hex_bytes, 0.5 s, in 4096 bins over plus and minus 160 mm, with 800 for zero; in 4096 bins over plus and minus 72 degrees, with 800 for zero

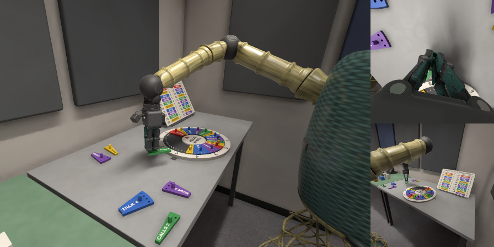R -119 331 662, -1 100 -1, -47 1 88, 11. Camera 417, 2 33 94, 100 -5 0

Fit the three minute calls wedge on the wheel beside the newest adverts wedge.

1C59498057FE805414FFF
